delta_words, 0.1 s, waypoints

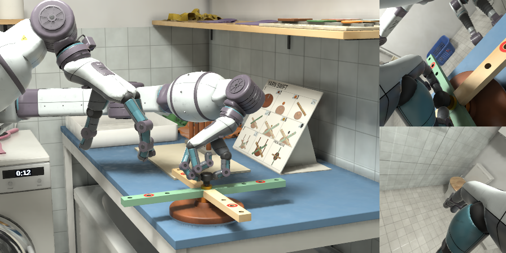R -143 257 1165, 0 100 0, 87 0 -50, 119, tips 21 -14 152, 30 130 154, 6 130 155. L 41 452 1606, 6 97 -25, 97 1 25, 16, tips 25 -32 133, 26 -82 135, 9 -55 79. Camera 547, 0 19 98, 100 1 0

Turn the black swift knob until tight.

R up 1 away 1 tipaway 0t500500500 L down 1 away 2 tipaway 1 open 1t500501500i500499500m500500500
